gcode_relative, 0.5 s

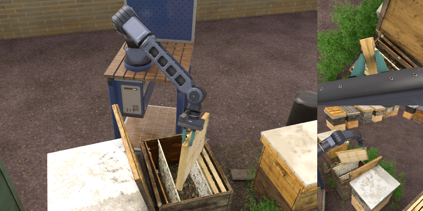R 944 345 571, 43 -9 -90, -20 -98 0, 25. Camera 1926 391 1499, -79 -14 -59, -18 98 0

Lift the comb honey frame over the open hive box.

G91 G1 X53.3 Y-11.4 Z-64.8 A2.0 B9.6 C0.2 S0.3
